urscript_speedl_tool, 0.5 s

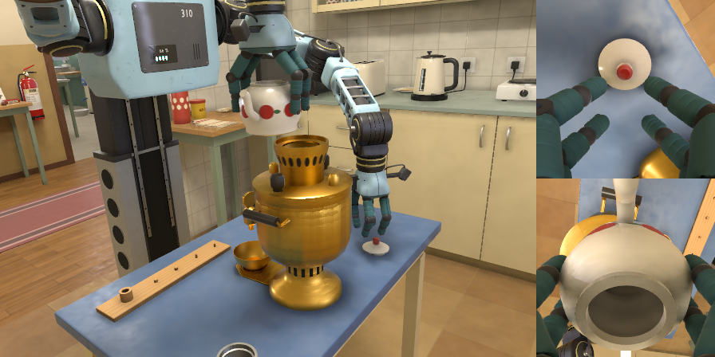R -2 101 667, -1 100 0, -89 -1 45, 87, tips 19 -51 131, 19 52 132, -19 52 132, -19 -51 132. L 200 408 825, 0 100 0, 19 0 -98, 28, tips 19 22 131, 19 -23 131, -19 -22 131, -19 22 131. Base. Camera 476, -2 33 95, 100 6 0

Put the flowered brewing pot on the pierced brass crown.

speedl(in_tool([-0.063, -0.036, 0.036, 0.00, 0.00, 0.27]), a=5) # right
rq_move(90) # right
set_thumb([0.000, 0.000, 0.000]) # right
set_index([0.000, 0.000, 0.000]) # right
set_middle([0.000, 0.000, 0.000]) # right
set_ring([0.000, 0.000, 0.000]) # right
speedl(in_tool([0.001, 0.000, 0.000, 0.00, 0.00, 0.00]), a=5) # left
rq_move(190) # left
set_thumb([0.000, 0.000, 0.000]) # left
set_index([0.000, 0.000, 0.000]) # left
set_middle([0.000, 0.000, 0.000]) # left
set_ring([0.000, 0.000, 0.000]) # left
set_base([0.000, 0.000, 0.000])
